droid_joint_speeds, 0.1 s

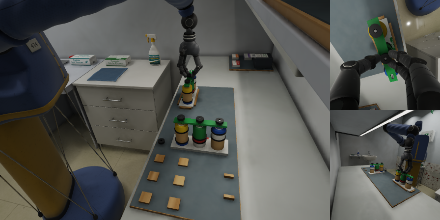R joints 105 11 -111 86 -73 16 31, 815 55 165, -1 0 -100, -69 72 0, 18, tips 0 -22 176, 15 18 178, -15 19 178. Torso joints 703. Camera 560 -896 600, 9 82 -56, 98 -16 -8

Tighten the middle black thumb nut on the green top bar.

[-0.09, 0.04, 0.15, 0.01, -0.15, -0.12, 1.80, 0.98, 0.000, 0.000, 0.000, 0.000, 0.000, 0.000, 0.000, 0.000, 0.000, 0.004]
